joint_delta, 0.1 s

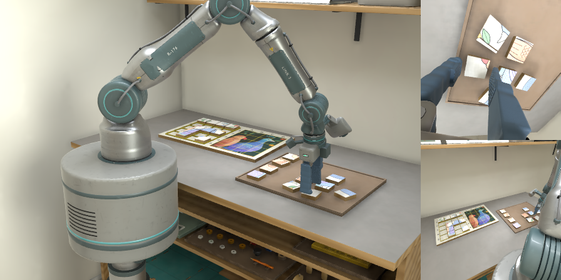R joints 60 43 103 22 29 13, 359 -479 52, 21 0 -98, 98 -2 21, 56. Torso joints 211. Base. Camera -933 -968 652, 78 53 -33, 56 -83 0

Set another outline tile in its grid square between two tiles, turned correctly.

R502503496495497502500 B500500500
